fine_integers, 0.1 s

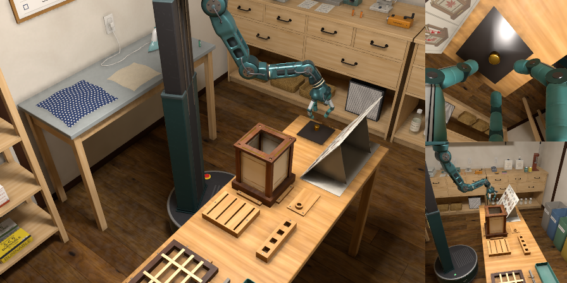R 550 50 128, -1 0 -100, -99 16 1, 58, tips 0 -38 153, 32 19 152, -32 18 153. Base. Camera 569 -1746 1407, -23 74 -63, 97 25 -5
55012,4989,12846,20281,-23923,-51,5800,0,-3771,15256,3238,1870,15206,-3187,1840,15272,0,0,0

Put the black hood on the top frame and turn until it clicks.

55064,5006,11847,20332,-24009,-20,5821,0,-3816,15251,3247,1870,15200,-3174,1844,15278,16,0,4
